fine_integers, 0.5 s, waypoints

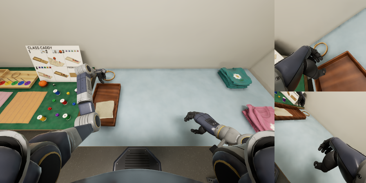R 265 -278 193, 13 16 -98, 92 35 17, 41, tips 15 19 124, 21 74 125, 4 75 125, -12 75 122, -28 77 109. L 644 271 117, -2 -11 -99, -100 1 2, 30, tips 15 -24 124, 21 -70 126, 4 -69 125, -12 -70 122, -28 -72 109. Base. Head 0 55. Camera 105 0 731, 57 0 -82, 0 -100 0
26533,-27829,19255,17585,25651,3140,4056,1538,1893,12396,2096,7428,12508,391,7468,12509,-1236,7496,12174,-2802,7662,10949,64383,27074,11670,21440,-21724,966,3014,1529,-2435,12426,2099,-6958,12562,382,-6940,12527,-1232,-6981,12181,-2776,-7202,10880,0,0,0,7,9603

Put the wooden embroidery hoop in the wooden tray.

26518,-27836,19248,17573,25681,3136,4085,1527,1822,12394,2032,7490,12466,449,7474,12490,-1251,7447,12130,-2806,7615,10924,71804,27797,9677,21929,-21848,1728,3000,1522,-2494,12410,2130,-6976,12500,397,-6953,12469,-1229,-6985,12178,-2807,-7226,10957,5,7,1,5,9602
